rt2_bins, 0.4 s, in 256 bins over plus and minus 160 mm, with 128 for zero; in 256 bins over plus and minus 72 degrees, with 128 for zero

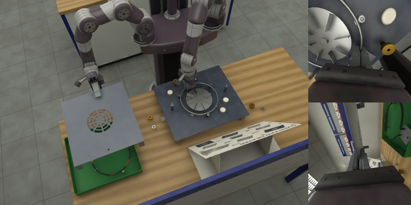R 358 -475 215, 99 12 6, 5 1 -100, 8. L 333 -19 89, 2 2 -100, -87 -49 -3, 7. Base. Camera 1088 -286 1277, -51 5 -86, 22 97 -7

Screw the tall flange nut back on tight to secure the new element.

0 128 128 128 128 128 128 255 128 128 128 128 128 128 205 128 128 128
